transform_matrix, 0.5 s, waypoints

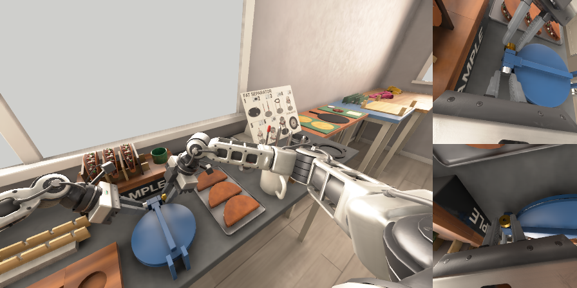R 505 -109 45, 22 48 -85, -96 -2 -27, 24. L 506 -22 38, -5 -70 -71, -99 -2 10, 20. Base. Head -32 30. Camera 115 -48 444, 73 -46 -50, -54 -84 0
right matrix: 0.147 -0.964 0.222 0.505 -0.876 -0.023 0.482 -0.109 -0.460 -0.265 -0.847 0.045; gripper: 0.024
left matrix: 0.088 -0.995 -0.054 0.506 -0.709 -0.025 -0.705 -0.022 0.700 0.101 -0.707 0.038; gripper: 0.020
base: 0.000 0.000 0.000
head: -0.566 0.525

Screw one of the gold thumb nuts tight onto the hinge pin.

right matrix: 0.008 -0.999 -0.045 0.507 -0.880 -0.028 0.473 -0.110 -0.474 0.035 -0.880 0.043; gripper: 0.014
left matrix: -0.117 -0.980 0.160 0.508 -0.712 -0.030 -0.702 -0.023 0.693 -0.196 -0.694 0.037; gripper: 0.025
base: 0.000 0.000 -0.001
head: -0.549 0.526
